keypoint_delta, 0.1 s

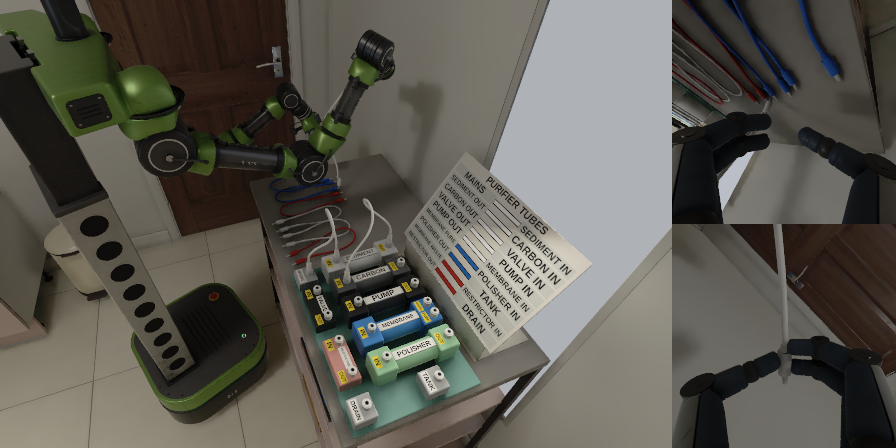R 92 468 1197, -29 31 91, -78 -62 -3, 5, tips 0 -11 126, 12 11 130, -12 12 130. L -41 796 1198, 41 80 -45, 35 32 88, 26, tips 0 22 130, 12 -21 131, -12 -21 131. Base. Camera 1757, 1 70 72, 100 -1 0

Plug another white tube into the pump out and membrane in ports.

R487522502493475505503479504t500516490i500485491m500486492 L509500493499498496502501504t500500500i500500500m500500500 B500500500
